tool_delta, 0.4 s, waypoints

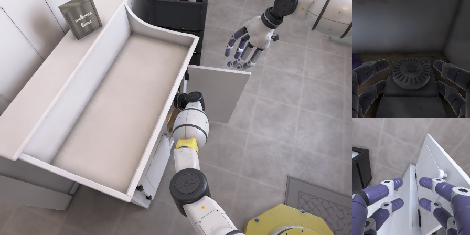R 287 868 767, -40 91 -4, 9 0 -100, 39, tips 29 -32 234, 29 32 234, -29 32 234, -29 -33 234. L -203 1042 653, -85 39 36, 39 0 92, 110, tips 29 68 234, 29 -67 234, -29 -74 234, -29 74 234. Camera 1432, -1 89 45, 100 1 0

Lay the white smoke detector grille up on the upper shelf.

R500500500500500500501t500500500i500500500m500500500r500500500 L499500500500500500538t500519500i500481500m500533499r500467499
